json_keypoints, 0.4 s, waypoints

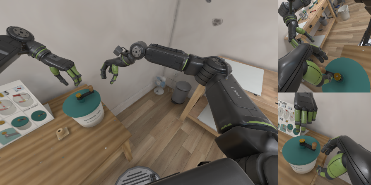R 542 36 301, -19 45 -87, 78 61 14, 41, tips 15 19 124, 23 74 125, 6 75 126, -10 40 66, -21 39 60. L 538 206 315, -13 -6 -99, 30 95 -9, 39, tips 15 -20 124, 24 -74 125, 6 -74 125, -10 -40 66, -21 -39 59. Base. Camera 104 -20 620, 68 -18 -72, -25 -97 0
{"right": {"points": [565.1, -18.1, 406.2, 518.2, 17.1, 297.3, 565.8, 54.0, 305.7], "thumb": [15.1, 18.7, 123.9], "index": [23.2, 74.1, 124.9], "middle": [6.3, 74.8, 125.6], "ring": [-10.1, 40.2, 66.2], "little": [-21.3, 38.9, 59.6]}, "left": {"points": [552.8, 212.4, 433.6, 546.4, 233.9, 312.0, 528.9, 177.6, 317.4], "thumb": [14.9, -19.7, 124.1], "index": [23.5, -73.9, 125.1], "middle": [6.4, -74.0, 125.2], "ring": [-9.9, -40.4, 66.3], "little": [-21.2, -38.8, 59.4]}, "base": [0.0, 0.0, 0.000]}

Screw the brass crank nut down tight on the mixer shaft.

{"right": {"points": [533.8, -106.2, 428.8, 487.1, -80.4, 317.1, 531.5, -39.4, 324.6], "thumb": [15.2, 18.7, 123.9], "index": [23.2, 74.9, 124.9], "middle": [6.3, 74.8, 125.7], "ring": [-10.2, 40.1, 66.1], "little": [-20.9, 38.7, 59.7]}, "left": {"points": [555.6, 215.7, 461.7, 528.0, 227.0, 341.8, 535.0, 168.7, 349.3], "thumb": [14.3, -20.0, 124.4], "middle": [6.4, -74.1, 125.2], "ring": [-9.9, -40.6, 66.4], "little": [-21.4, -39.4, 58.7]}}
